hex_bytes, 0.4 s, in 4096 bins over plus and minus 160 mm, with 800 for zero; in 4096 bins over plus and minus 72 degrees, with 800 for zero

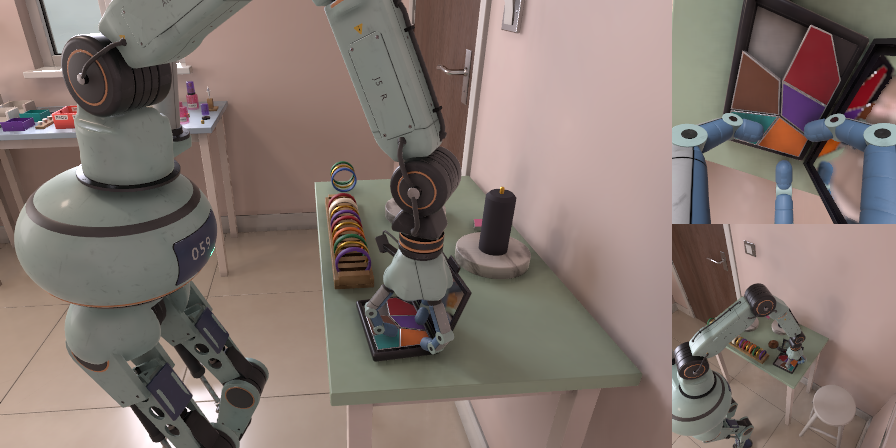R 108 474 548, -1 100 0, 100 1 -2, 45, tips 0 -31 132, 27 15 132, -27 15 133. Base. Camera 494, -1 46 89, 100 2 0

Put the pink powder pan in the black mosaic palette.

99F7774B37FC7FE7ADABB800800800800800800800800800800800800
